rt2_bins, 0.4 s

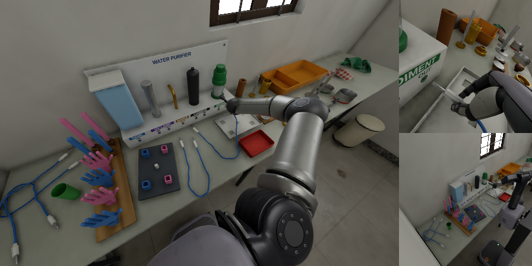R 528 -500 52, 40 0 -92, -1 -100 0, 4, tips 14 27 105, 13 49 105, 5 38 53, -9 36 47. Base. Head -29 53. Camera 116 -39 623, 53 -29 -80, -48 -87 0

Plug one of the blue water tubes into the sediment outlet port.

0 131 127 125 128 128 128 255 128 128 128 129 128 128 128 128 128 128 128 128 128 128 128 128 128
